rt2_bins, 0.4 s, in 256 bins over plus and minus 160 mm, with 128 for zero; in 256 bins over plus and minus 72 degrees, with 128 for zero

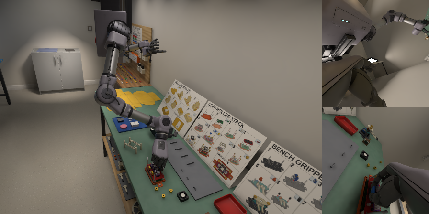R 205 -629 47, -22 -6 -97, -8 -99 8, 5, tips 15 32 124, 22 59 125, 5 45 63, -12 43 55, -28 41 51. L 359 107 497, 74 -64 18, 66 65 -39, 96, tips 15 12 123, 26 -105 124, 5 -106 125, -16 -106 122, -40 -102 103. Base. Camera 7 -1305 727, 24 87 -44, 97 -23 7

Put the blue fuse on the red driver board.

0 128 128 129 128 128 128 255 128 128 128 128 128 128 128 128 128 128 128 128 128 128 128 128 128 128 128 128 128 0 128 128 128 128 128 128 128 128 128 128 128 128 128 128 128 128 128 128
